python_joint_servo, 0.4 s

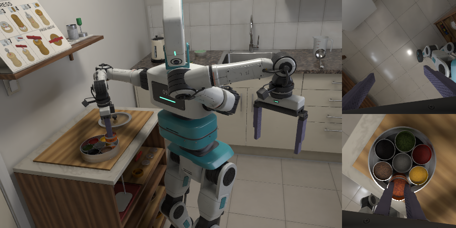R joints 92 78 -85 138 95 -94 91, 299 -292 99, 0 0 -100, -52 -86 0, 27. L joints 120 1 61 117 50 98 51, 138 507 288, 0 0 -100, 0 -100 0, 128. Torso joints 375. Base. Camera 909 885 811, -59 -68 -44, -72 69 -9
right.servo_j([1.609, 1.369, -1.490, 2.410, 1.664, -1.644, 1.588])
right.gripper.move(0.027)
left.servo_j([2.101, 0.026, 1.070, 2.036, 0.878, 1.704, 0.893])
left.gripper.move(0.128)
torso.move(0.375)
base.move(0.000, 0.000, 0.000)

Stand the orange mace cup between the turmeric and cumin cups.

right.servo_j([1.558, 1.385, -1.520, 2.423, 1.598, -1.597, 1.582])
right.gripper.move(0.031)
